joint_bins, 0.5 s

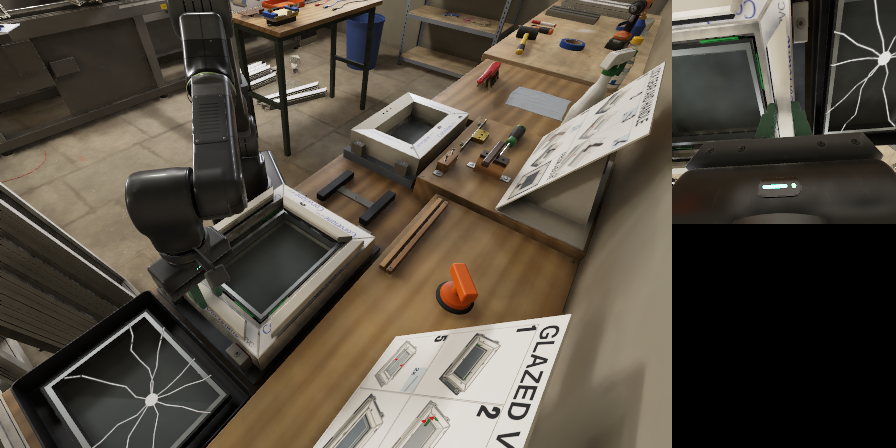R joints 8 35 68 0 77 -38, 592 -142 948, 0 0 -100, 49 -87 0, 21. Torso joints 344. Base. Camera 956 -68 1458, -63 28 -72, 38 93 4

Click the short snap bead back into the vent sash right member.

122 120 138 128 126 134 0 128 128 128 128
